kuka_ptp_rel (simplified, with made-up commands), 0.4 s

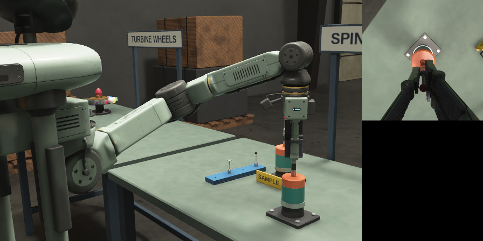R joints -2 108 74 76 76 109 156, 666 -346 183, 0 0 -100, 82 57 0, 9. Torso joints 606. Base. Camera -276 -879 502, 69 69 -21, 70 -71 -3

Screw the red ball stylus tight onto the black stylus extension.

PTP_REL {A1 0.34, A2 0.40, A3 0.45, A4 -0.56, A5 -0.33, A6 0.11, A7 -3.92}
GRIP(23.6)
